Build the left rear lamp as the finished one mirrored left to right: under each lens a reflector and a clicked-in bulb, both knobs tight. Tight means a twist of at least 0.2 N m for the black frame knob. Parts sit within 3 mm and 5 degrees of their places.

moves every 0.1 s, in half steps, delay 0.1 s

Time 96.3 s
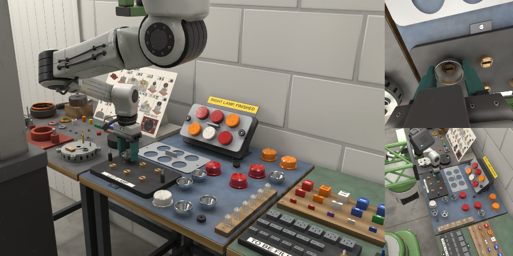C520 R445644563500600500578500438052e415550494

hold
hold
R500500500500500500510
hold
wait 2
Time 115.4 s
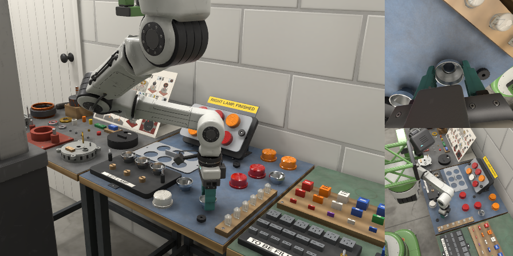C520 R515647495500600500512500401052e435567508

R478430507
R455428518e449438490
R428446529e426424467
R409472535
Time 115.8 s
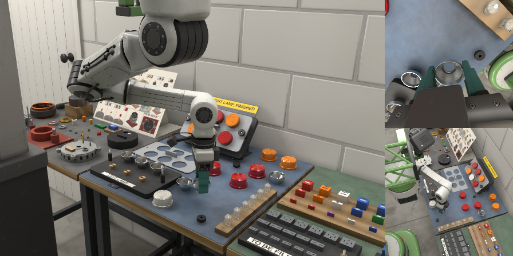C520 R505633499500600500512500401052e425555505

R402490538
R398500540
R399504543
R403504548
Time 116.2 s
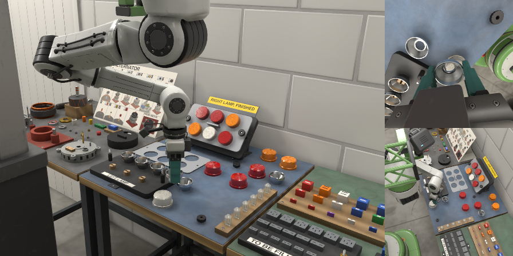C520 R484633508500600500512500401052e411538493

R405502552
R407502556
R411502561
R415502566
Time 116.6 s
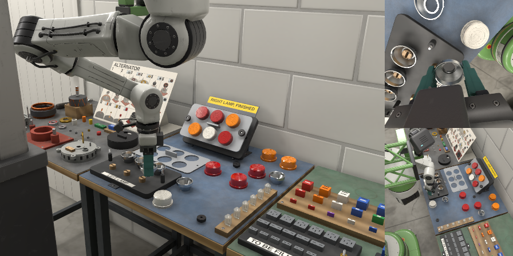C520 R464633520500600500512500401052e405528484

R417502570
R421504572
R423504576
R427504574
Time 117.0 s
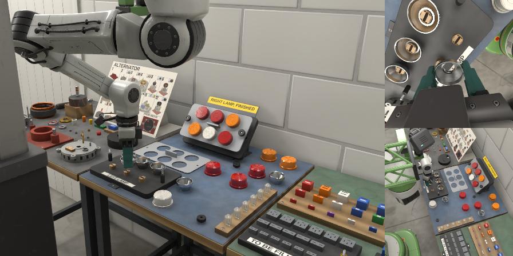C520 R447634535500600500512500401052e405527483

R432508570
R445512554
R465512534e507516512
R482510517e505506511
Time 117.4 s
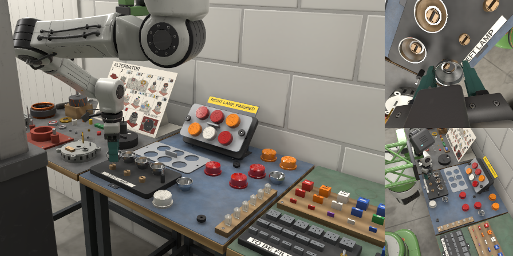C520 R435636547500600500512500401052e406532485

hold
R499500502
hold
hold
R500516500
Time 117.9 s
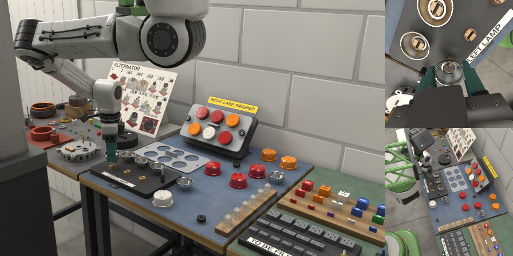C520 R434637548500600500512500401052e406532486

R500534500
R500538500
R501530498
R500516500
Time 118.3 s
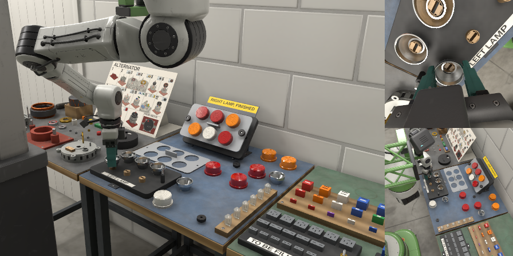C520 R434643548500600500512500401052e407537487

hold
R500500500
hold
R500500500500500500510
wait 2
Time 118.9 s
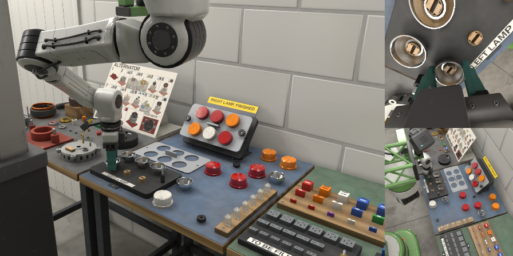C520 R434644548500600500512500401055e407537487

hold
R500496500
R501482498
R506466499
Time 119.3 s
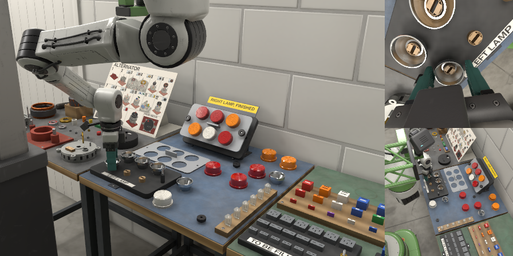C520 R434643548500600500512500401062e407536486

R528456497
R557456494500502500505e503464517
R585472494e514474536
R604492492500504500500e522492546
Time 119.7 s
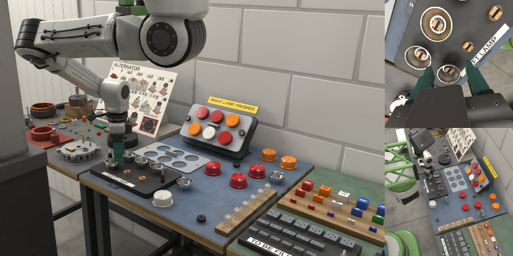C520 R445635547500600500511500401062e408530490

R612502491e529506553
R612502491498502499500e534510557
R611504492498504499500e541512561
R611504492
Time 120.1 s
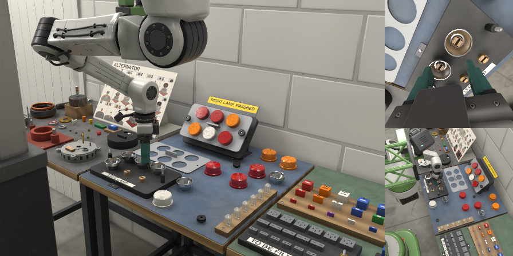C520 R469636545500600500508500400067e415532502

R610502490500502500500
R610504490500502500500
R611504492500504500500
R611502492500504500500e568522560
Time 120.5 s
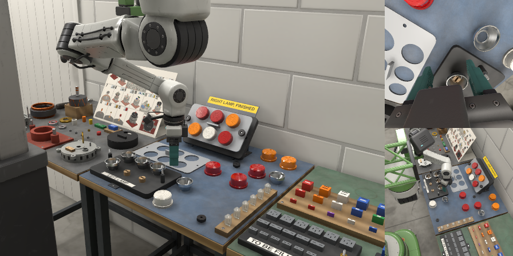C520 R493636543500600500506500400067e427537515

R610502490e574518559
R609502491500502500500
R611504492501504498500
R611504492
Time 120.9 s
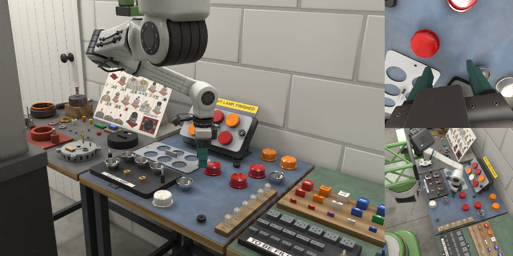C520 R517637542500600500504500400067e444542527

R612502491500504500500
R609502491e597518538
R609504491500502500500e599516532
R609502491501504498500e602518524
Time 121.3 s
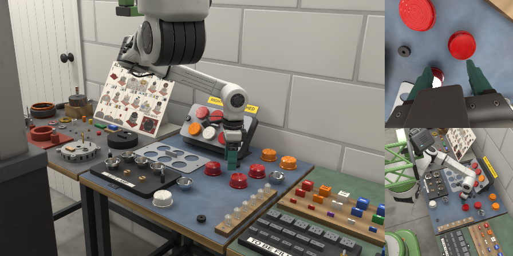C520 R540638540500600500502500400067e465546535

R612502491e602518517
R609502491500502500500e603518511
R604504492500502500500e599514506
R594502493501504498500e588510501
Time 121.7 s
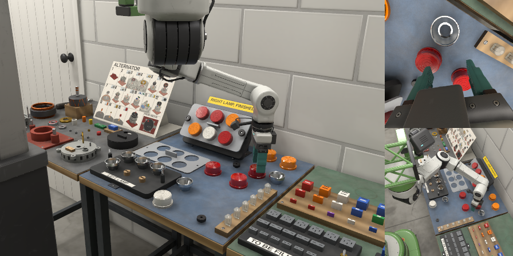C520 R561639538499600500500500400067e482549537

R569500493e566506498
R544500496
R520500499
hold
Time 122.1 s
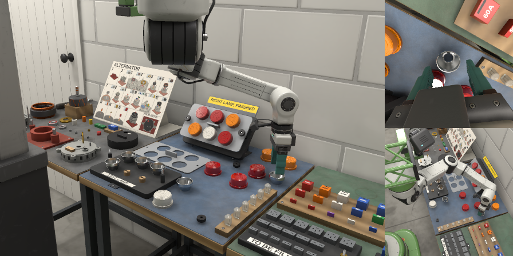C520 R575639537500600500498500400067e497551537

hold
hold
R500510500
R500524500
R498536499
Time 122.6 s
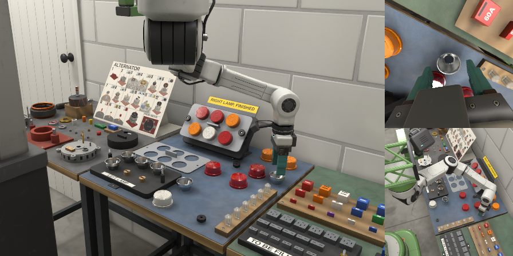C520 R575642537500600500498500400067e498553536

R497542501
R498536499
R500522500
R500510500
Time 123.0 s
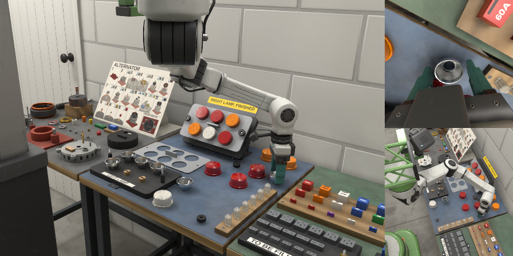C520 R574649537500600500498500400067e498557534

hold
hold
R500498500500500500481
hold
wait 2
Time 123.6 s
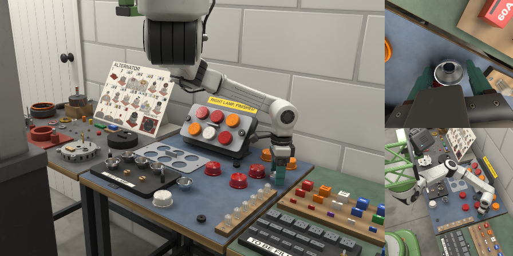C520 R575649537500600500498500400065e499557534

hold
hold
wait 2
R500496500500500500495
R500482500
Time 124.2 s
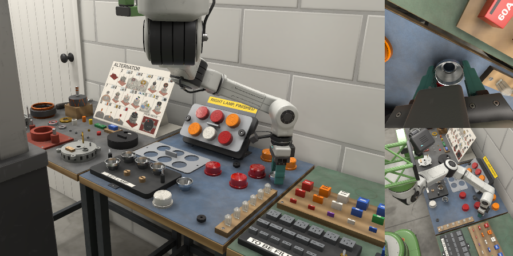C520 R574649537500600500498500400052e499557534

R496464499e491474511
R481438499e474458517
R461420501499498502500e452450518
R431432499499496502500e426458513
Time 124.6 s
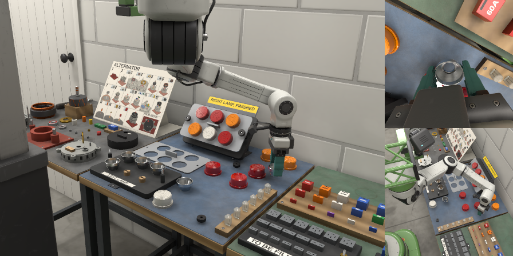C520 R570637537500600500499500400052e493549537

R406460497e401470504
R390484499500498500500e393480494
R387496499500496500500e392484486
R387500499e395486478
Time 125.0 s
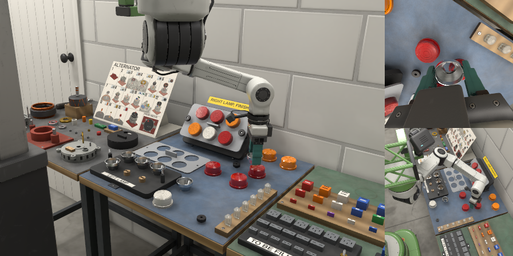C520 R548632537500600501501501400052e471544537

R387500499499496502500e396484472
R387500499e398480466
R387500499500498500500e402480459
R387498499500496500500e402478452
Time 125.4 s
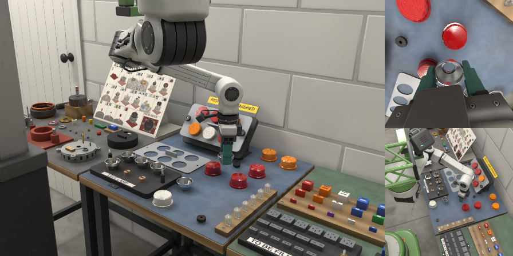C520 R524632537500600501504501400052e448540529

R389500498e405482444
R387500499499498502500e405502430
R387500499499496502500e408504422
R387500499e418490424
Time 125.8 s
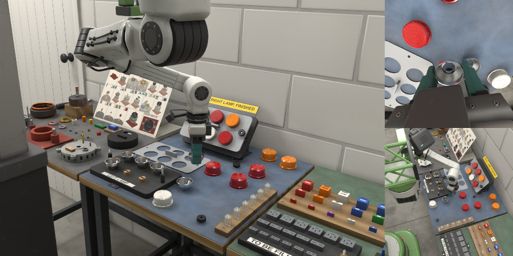C520 R500632537500600500506500400052e428539515

R387500499500498500500e430474429
R387500499500496500500e435470428
R387498499
R387500499500496500500
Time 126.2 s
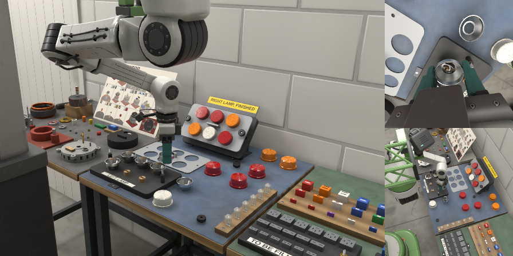C520 R476632537500600500509500400052e414533499

R387502499
R395510499500496500500
R406516500
R435522500
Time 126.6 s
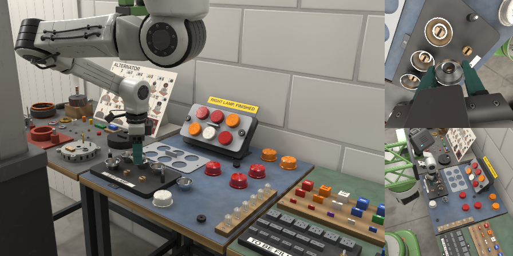C520 R453634537500600500511500401052e406531485

R464520500
R486514500
R496504499
hold
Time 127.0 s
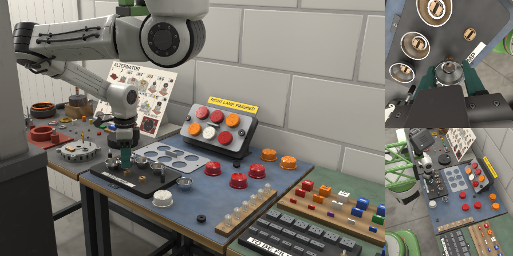C520 R448637537500600500511500401052e405533482

hold
R502516501e504508508
R501534503e507516512
R500538500e507526507
R498528499e505522503
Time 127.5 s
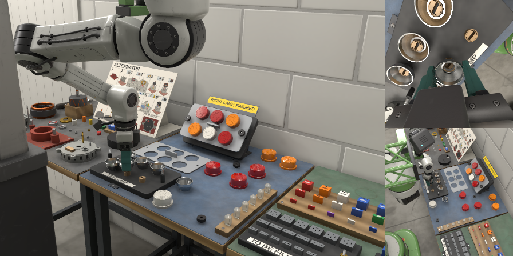C520 R448641537500600500511500401052e406536484

R500516500
hold
hold
R500502500500498500510
hold
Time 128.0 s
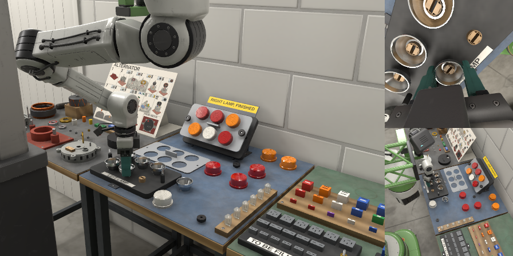C520 R448644537500600500511500401052e406538484

hold
hold
hold
hold
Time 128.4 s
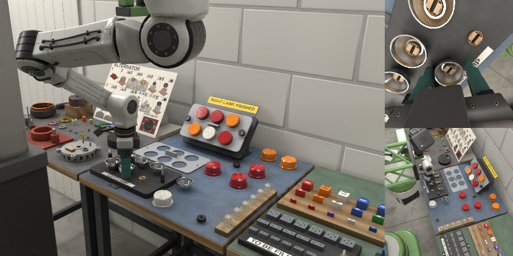C520 R448645537500600500512500401062e406538484

R500496500
R500482500
R503466499500502500500
R518448495500504500500
R539440488500508500505
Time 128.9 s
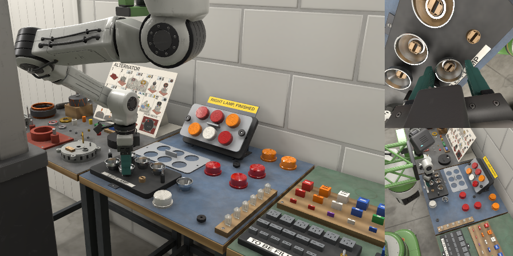C520 R449640537500600500511500401062e405533484

R567458480500512500500
R589486475500514500500e519492544
R600504473499514502500e529512558
R601510471499514502500e535526559
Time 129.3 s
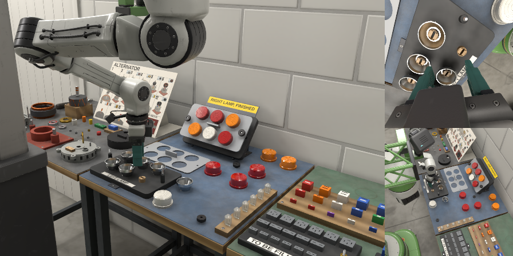C520 R464633533500600500502500400063e409531492

R601514471498514499500e538530559
R600514473498514499500e544534560
R594516474500514500500
R584516475501514498500
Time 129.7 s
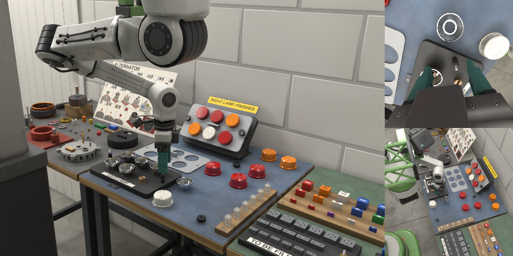C520 R486636527500600500492500400067e418539504

R557516483500510500500
R534514492
R515508496500502500500
hold
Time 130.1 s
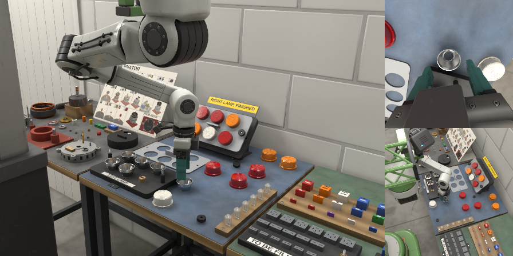C520 R497639523500600500486500401067e424544510

R500500500
hold
R500502500
R500510500
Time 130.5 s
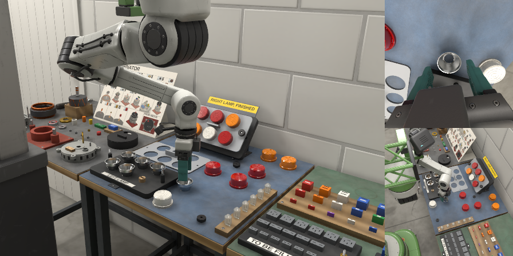C520 R497639523500600500485500401067e424544509

R500520500
R500534500
R500542500
R501536498
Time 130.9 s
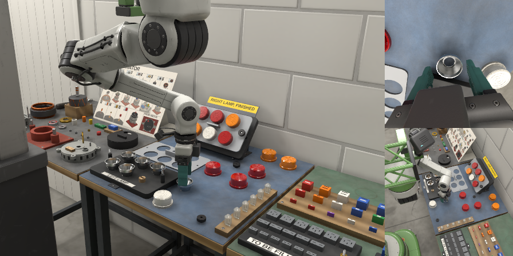C520 R497646523500600500485500401067e425548509

R500522500
R500510500
hold
hold
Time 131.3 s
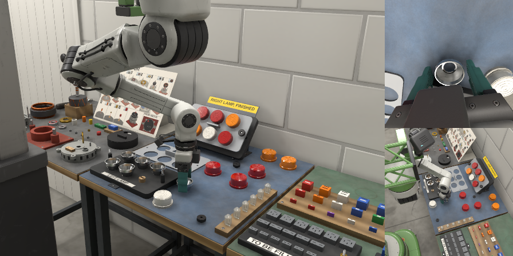C520 R497649523500600500485500401067e426550509

R498498499500500500481
hold
hold
hold
hold
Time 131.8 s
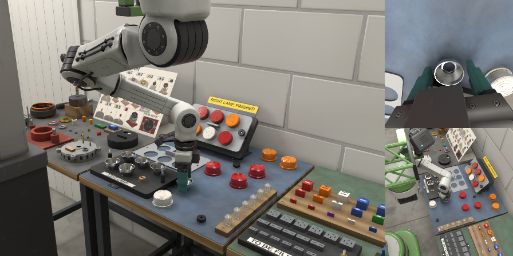C520 R497649523500600500485500401060e426550509

hold
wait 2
R500498500500500500495
R500486500
R500466500
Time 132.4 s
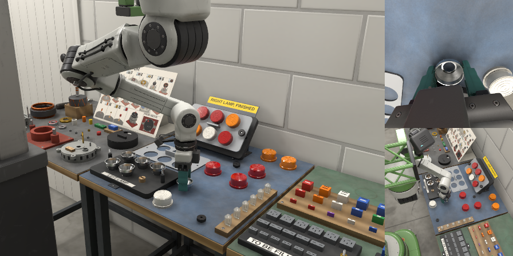C520 R497649523500600500485500401053e426550509

R500438500500496500500
R497416501500492500500
R483408501500488500500
R463414502500486500500
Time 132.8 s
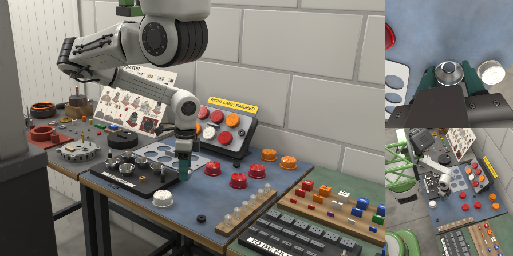C520 R496635523500600500489500401052e421540508

R435444504500486500500
R412478506498486499500
R402508507498484499500e452474427
R402528507500484500500
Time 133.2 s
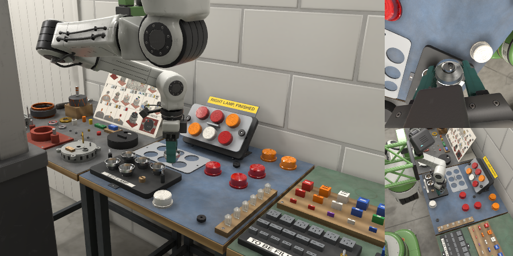C520 R481625524501600500500500400052e410531494

R415542506502486501500
R430548504502488501500
R455542503500492500500
R476530501500496500500
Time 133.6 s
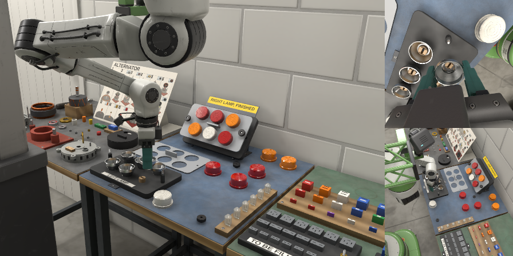C520 R466633526500600500509500400052e406532486

R491514499499498502500
hold
hold
R499516502
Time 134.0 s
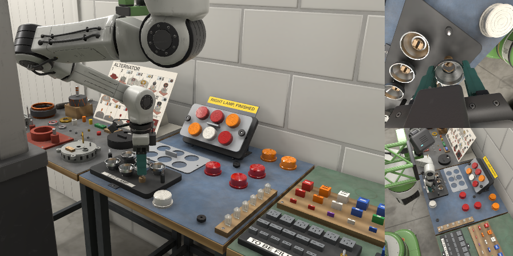C520 R462637526500600500511500401052e406534484

R499534502
R499538502
R502528501
R500516500
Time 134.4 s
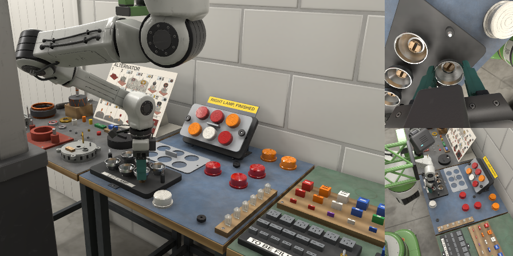C520 R462643526500600499511499401052e407539485

hold
hold
R500502500500500500510
hold
hold
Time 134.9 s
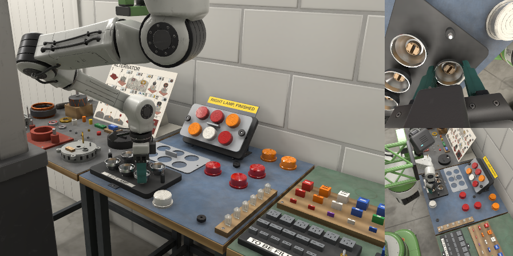C520 R462644526500600500511500401052e407540485

hold
hold
hold
R500490500
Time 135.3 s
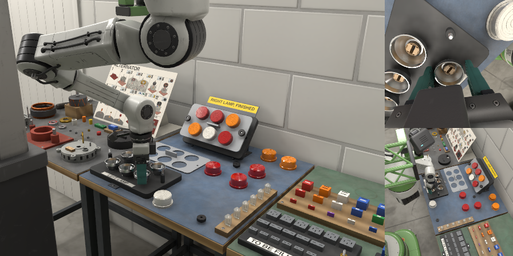C520 R462645526500600500511500401062e407540485

R500474500
R511454498500496500500
R532436495500490500500
R560442492500484500472
